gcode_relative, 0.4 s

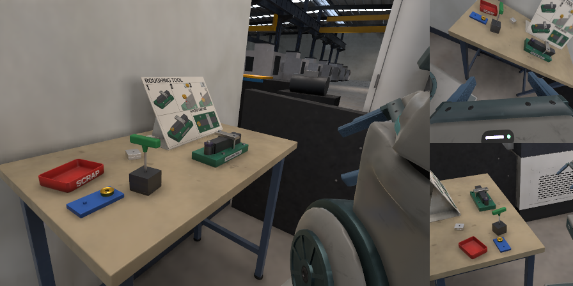R 176 -219 214, 77 15 -62, 48 -78 41, 110. Base. Camera 43 198 338, 71 -62 -32, -63 -77 8

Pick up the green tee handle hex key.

M100 (base) 11.1 0.0 0.0
